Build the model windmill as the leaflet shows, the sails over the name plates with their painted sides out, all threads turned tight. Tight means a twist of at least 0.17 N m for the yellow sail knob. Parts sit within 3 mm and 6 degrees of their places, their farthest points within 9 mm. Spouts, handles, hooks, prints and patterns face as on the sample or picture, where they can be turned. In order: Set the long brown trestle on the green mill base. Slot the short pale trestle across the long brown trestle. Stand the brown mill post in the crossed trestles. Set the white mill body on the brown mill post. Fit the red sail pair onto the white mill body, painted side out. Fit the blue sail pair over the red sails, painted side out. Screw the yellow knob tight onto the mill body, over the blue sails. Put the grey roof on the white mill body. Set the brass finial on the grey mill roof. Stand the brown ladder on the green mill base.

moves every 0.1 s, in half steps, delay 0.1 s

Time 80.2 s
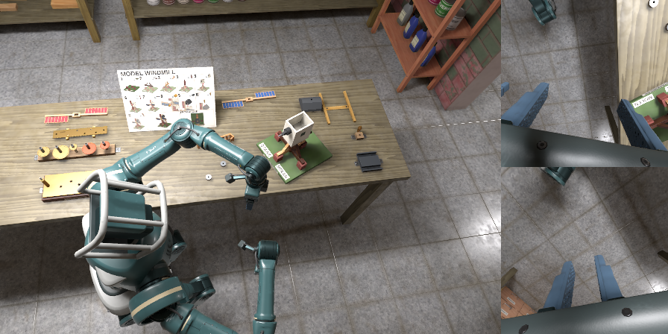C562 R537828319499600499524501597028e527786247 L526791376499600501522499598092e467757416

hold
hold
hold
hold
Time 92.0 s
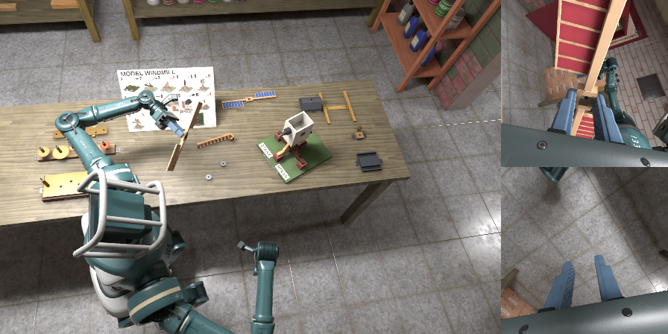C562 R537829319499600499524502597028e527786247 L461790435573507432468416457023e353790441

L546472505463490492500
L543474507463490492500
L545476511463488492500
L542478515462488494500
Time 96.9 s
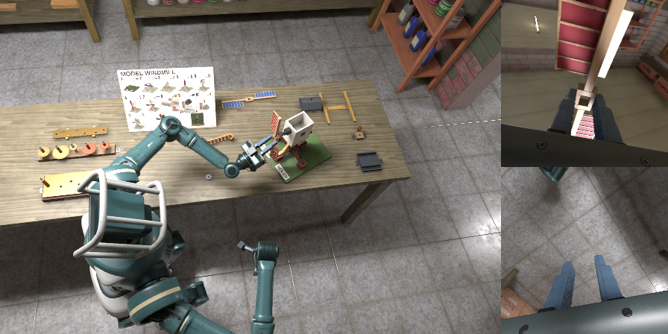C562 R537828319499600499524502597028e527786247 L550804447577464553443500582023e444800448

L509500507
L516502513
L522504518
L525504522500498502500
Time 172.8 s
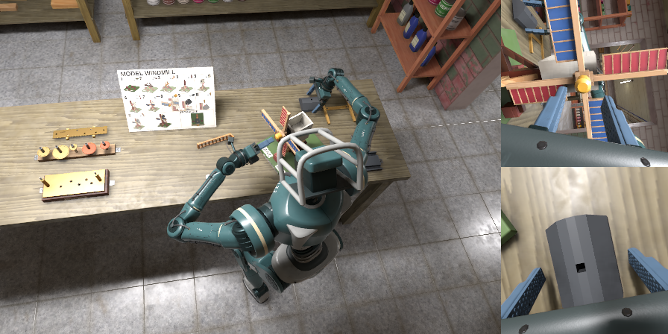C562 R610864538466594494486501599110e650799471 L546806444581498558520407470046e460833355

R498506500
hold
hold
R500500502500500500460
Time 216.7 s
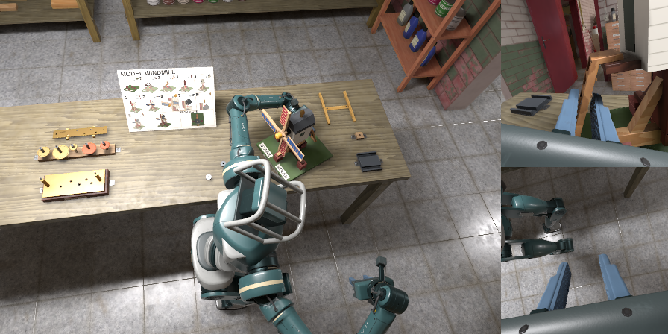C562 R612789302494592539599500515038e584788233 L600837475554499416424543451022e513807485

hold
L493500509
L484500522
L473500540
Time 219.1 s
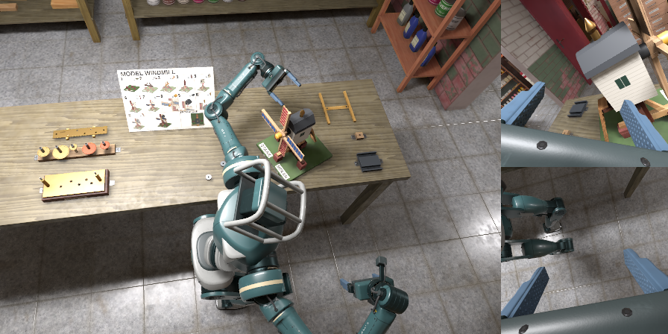C562 R613789302494592539599500515100e584788233 L566791495568515428448579467100e489812478

L477456505511496492500
L491480503
hold
L500500500
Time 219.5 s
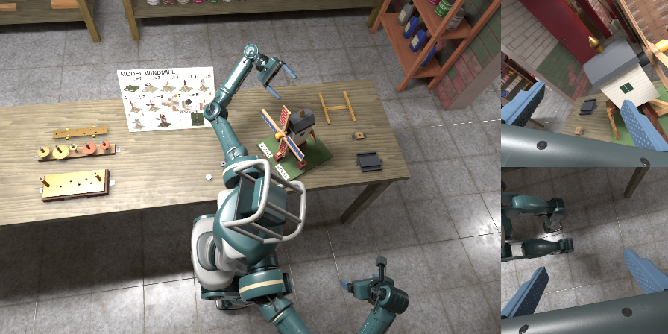C562 R613789302494592539599500515100e584788233 L563785496570516430451582470100e489812478

L500500500
hold
hold
hold
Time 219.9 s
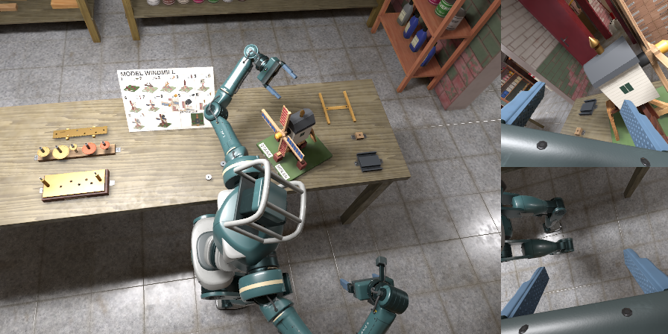C562 R613789302494592539599500515100e584788233 L563785496570516430451582470100e489811478

hold
hold
hold
hold
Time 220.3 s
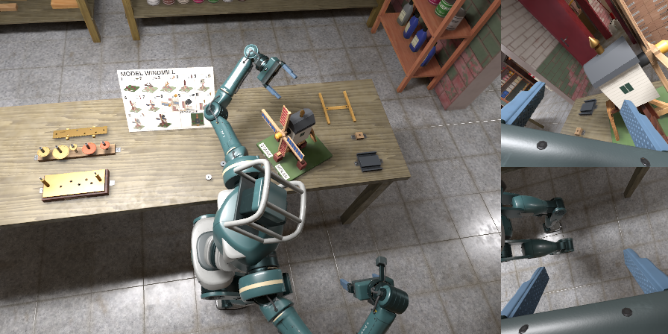C562 R613789302494592539599500515100e584788233 L563785496570516430451582470100e489811478

done
